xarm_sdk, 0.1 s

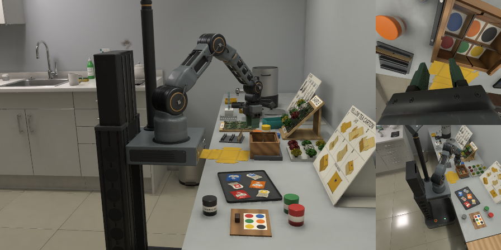R 394 368 124, 0 0 -100, 48 -88 0, 45. Base. Camera 405 -1564 616, -17 95 -25, 99 16 -3
arm.set_servo_cartesian([393.9, 368.4, 123.5, -179.9, -0.1, 28.4])
arm.set_gripper_position(406)
base.move(0.0, 0.0, 0.0)

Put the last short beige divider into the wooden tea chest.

arm.set_servo_cartesian([381.4, 389.0, 123.4, -179.9, -0.1, 37.4])
